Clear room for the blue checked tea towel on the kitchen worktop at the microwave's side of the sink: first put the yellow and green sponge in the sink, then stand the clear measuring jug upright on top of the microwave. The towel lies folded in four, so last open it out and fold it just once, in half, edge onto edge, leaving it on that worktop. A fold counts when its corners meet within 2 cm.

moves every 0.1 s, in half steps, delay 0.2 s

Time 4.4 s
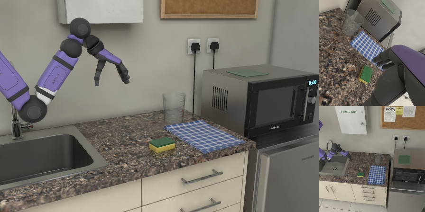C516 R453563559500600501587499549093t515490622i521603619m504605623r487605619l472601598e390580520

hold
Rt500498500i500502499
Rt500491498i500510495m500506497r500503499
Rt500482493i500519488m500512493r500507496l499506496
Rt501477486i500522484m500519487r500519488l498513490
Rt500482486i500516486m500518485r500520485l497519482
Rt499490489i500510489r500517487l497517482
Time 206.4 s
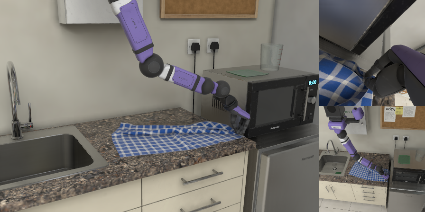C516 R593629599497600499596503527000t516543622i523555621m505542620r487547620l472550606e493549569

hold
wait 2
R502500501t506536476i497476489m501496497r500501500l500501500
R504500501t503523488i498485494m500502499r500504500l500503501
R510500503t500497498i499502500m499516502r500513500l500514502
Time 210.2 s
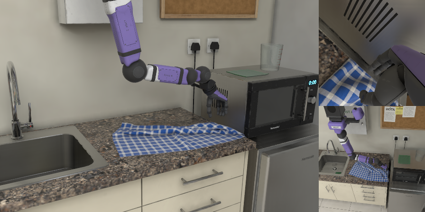C516 R567615625499600498579502562045t515517622i521578623m504578623r487578619l472580607e476554568

R426500580499462502500t500498500m500502500
R428500581500464500500t500497500i500503500m500502500r500503500l500503499
R428500581502464501500t500498500
R425500582501462502500t500497500i500503500m500502500r500502500l500502499
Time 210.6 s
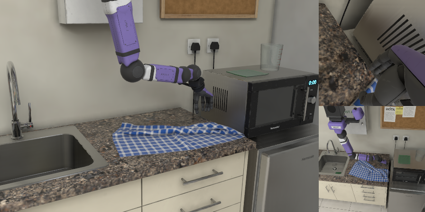C516 R552615642499600497560503580049t515515622i521580623m504580623r487581619l472582606e474554570

R428500581499462502500m500502500
R431500575499464502500
R454500549499478502500
hold
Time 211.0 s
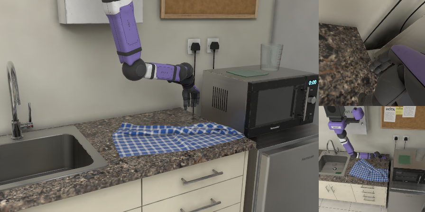C516 R537616659500600497536503593055t515513622i521583623m504582623r487583619l472584606e476553574

hold
R502500499
hold
hold
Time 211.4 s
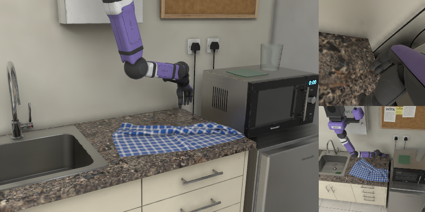C516 R531616665500600496527504596056t515512622i521583623m504583623r487583619l472585606e477552577

B497500500
B489500500
B478500500
B467500500
B457500500
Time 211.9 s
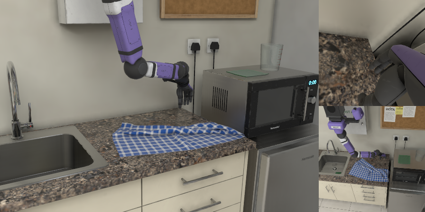C516 R531615665499600497527503596056t515512622i521583623m504583623r487583619l472585606e476552576

B447501500
B439501500
B434501500
B431501500
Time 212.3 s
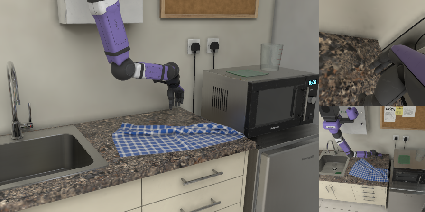C516 R516615656499600496527504596056t515512622i521583623m504583623r487583619l472585606e462552568

B429501500
B429501501
B432501501
B437501500
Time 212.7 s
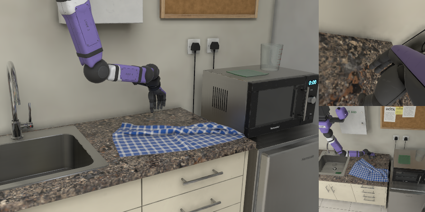C516 R492615643499600496527504596056t515512622i521583623m504583623r487583619l472585606e437552555

B443501500
B451501500
B460500500
B471500500
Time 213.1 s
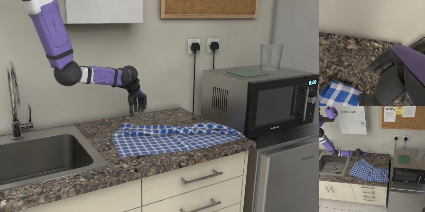C516 R468616630499600496527504596056t515512622i521583623m504583623r487583619l472585606e414552542

B483501500
hold
hold
R502500501
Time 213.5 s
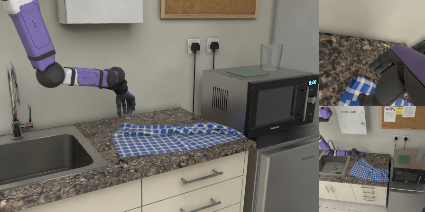C516 R457616623499600497527504596056t515512622i521583623m504583623r487583619l472585606e403552535

hold
hold
R502504499501516502500i500502500
R503506497503532505500t500503500m500499500
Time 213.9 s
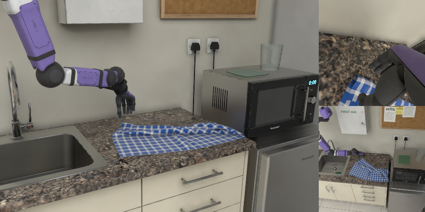C516 R457616624499600497527504596056t515512622i521583623m504583623r487583619l472585606e403552535

R502510494503540505500t501511499i499497500m500497500
R504508495501540504500t500501500i500499500m500499500r500499500l500499500
R505508497501540504500
R505508497503540503500i500500499
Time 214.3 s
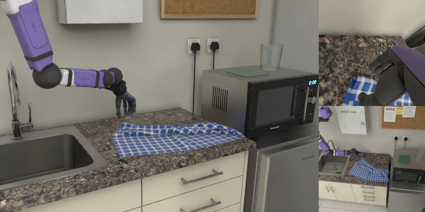C516 R457617623496600498544503590053t515515622i521584623m504582623r487583619l472585606e400553534

R504510495503540503500t500498500
R504508495503538503500i500498500l500501500
R505508497501538502500m500499500l500499500
R504510495501540502500i500498500m500499500r500499500l500501500
